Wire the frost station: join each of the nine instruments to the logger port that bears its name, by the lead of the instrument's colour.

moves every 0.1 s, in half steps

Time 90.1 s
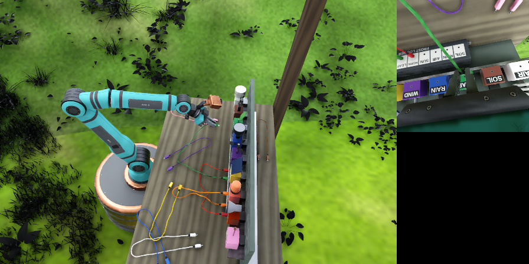C551 R529801512577564493509500600013

R581502486498510482500
R572502490498504485500
R551500494
R531500497
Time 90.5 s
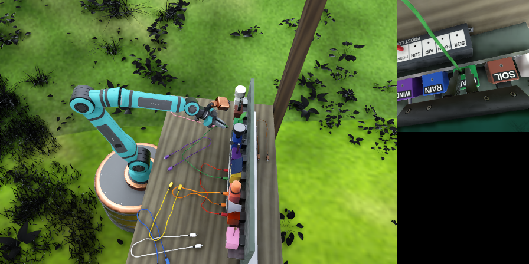C551 R542801510582557489513500599013

R513498499
hold
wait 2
R500498500
R504498500
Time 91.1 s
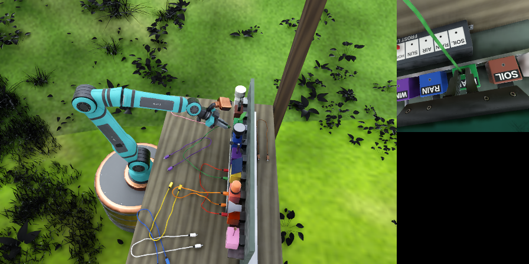C551 R544801510582556489513500599013

R509498499500498500500
R511500498
R511498498
R511498498
